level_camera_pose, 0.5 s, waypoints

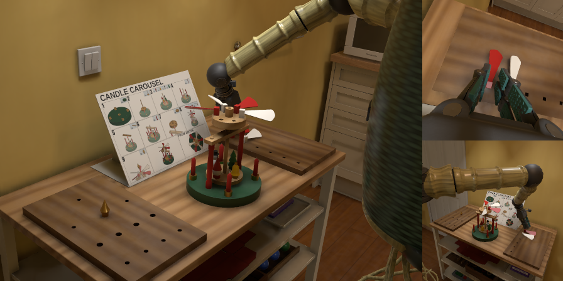R 129 665 1659, 32 87 38, 77 0 -64, 20. Base. Camera 752, 2 41 91, 100 -6 0
R532666665532587538577500436020 B500500500

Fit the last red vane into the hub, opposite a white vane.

R533674665532587538577499437028
